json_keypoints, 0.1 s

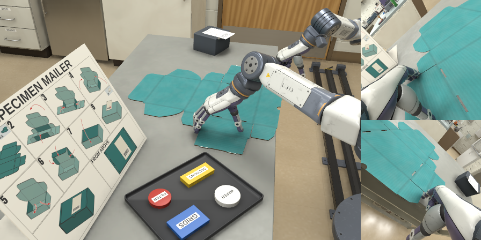R 523 19 797, -8 -3 -100, 94 32 -8, 68, tips 15 -12 123, 15 98 126, 6 44 75, -10 40 66, -21 39 60. L 588 414 799, -7 -3 -100, -94 -32 8, 96, tips 15 12 123, 21 -106 124, 4 -106 125, -13 -107 122, -28 -104 102. Base. Camera 255 1147 1374, 44 -69 -57, -84 -54 0
{"right": {"points": [532.5, 22.7, 916.8, 481.8, 4.9, 800.8, 565.0, 33.5, 793.6], "thumb": [15.1, -12.2, 123.0], "index": [15.3, 98.5, 125.7], "middle": [6.2, 43.6, 74.6], "ring": [-10.0, 39.8, 66.2], "little": [-21.5, 39.2, 59.8]}, "left": {"points": [597.1, 417.5, 918.9, 533.5, 395.4, 803.9, 642.8, 433.0, 794.6], "thumb": [15.1, 12.1, 123.0], "index": [21.1, -105.9, 124.1], "middle": [4.1, -105.6, 125.5], "ring": [-12.5, -106.9, 121.5], "little": [-28.1, -104.4, 102.2]}, "base": [0.0, 0.0, 0.000]}

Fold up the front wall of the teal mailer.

{"right": {"points": [528.2, 20.4, 913.6, 476.9, 2.3, 798.3, 557.8, 30.0, 790.0], "thumb": [14.9, -12.0, 123.1], "index": [15.4, 94.6, 126.2], "middle": [6.3, 43.4, 74.9], "ring": [-10.2, 39.9, 66.0], "little": [-21.2, 38.4, 60.1]}, "left": {"points": [567.3, 420.2, 917.3, 502.1, 397.4, 803.3, 611.3, 434.9, 792.3], "thumb": [15.0, 12.0, 123.1], "index": [21.1, -105.6, 124.2], "middle": [3.9, -103.3, 126.0]}}
